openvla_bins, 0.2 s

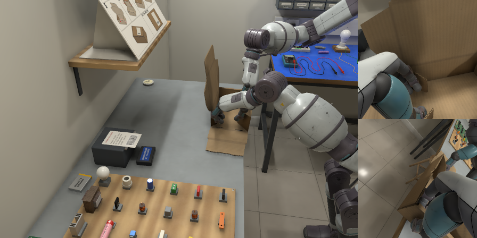R 283 -97 1292, -19 69 70, -17 68 -71, 4, tips 22 48 151, 29 73 154, 6 71 153. L 201 -5 1144, 10 54 83, 99 5 -15, 36, tips 22 -34 151, 30 -89 154, 6 -93 154. Base. Camera 1467, -1 -84 -55

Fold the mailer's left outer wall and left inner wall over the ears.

128 128 128 128 128 128 0 128 128 128 128 128 128 128 128 128 128 128 128 128 128 128 106 128 132 128 128 125 128 128 127 128 128 128 128
